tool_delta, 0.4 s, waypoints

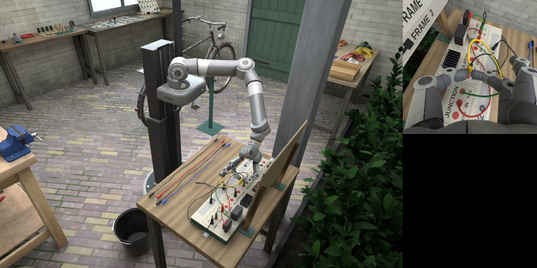R 201 927 891, -36 68 -64, -91 -11 40, 5, tips 0 -16 158, 30 94 176, 0 12 160, -30 94 176. Base. Camera 1039, 0 59 81, 100 -1 0

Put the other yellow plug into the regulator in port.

R474496527501504497495t500507496i500500500m500488494r500500500 B500500500
